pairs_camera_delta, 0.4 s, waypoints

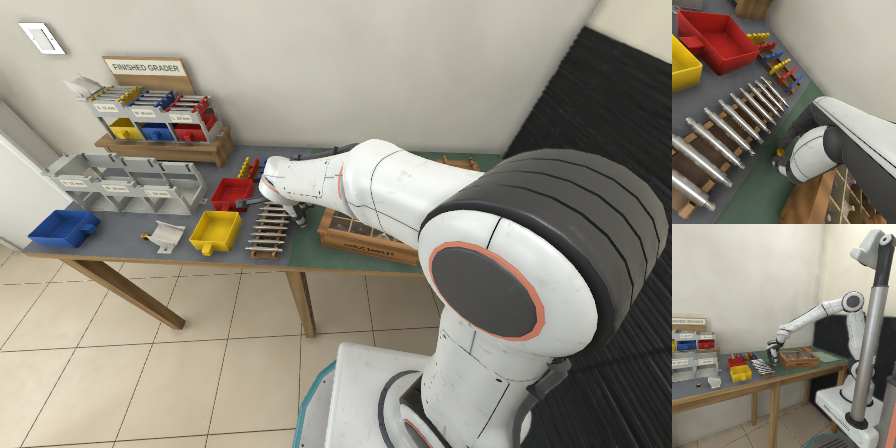R -102 -18 774, 13 64 76, -9 -75 65, 3, tips 21 48 176, 23 84 178, 9 61 94, -14 58 83, -30 58 75. Base. Camera 614, 0 -64 -77

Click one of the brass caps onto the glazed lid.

position x=+1 y=-49 z=-60 rotation rx=-0.1 ry=+0.0 rz=+0.0 grip=-3 thumb thumb_x=+2 thumb_y=+12 thumb_z=-3 index index_x=+2 index_y=-12 index_z=-4 middle middle_x=+0 middle_y=+1 middle_z=-4 ring ring_x=+0 ring_y=+2 ring_z=-3 little little_x=+0 little_y=+1 little_z=-2
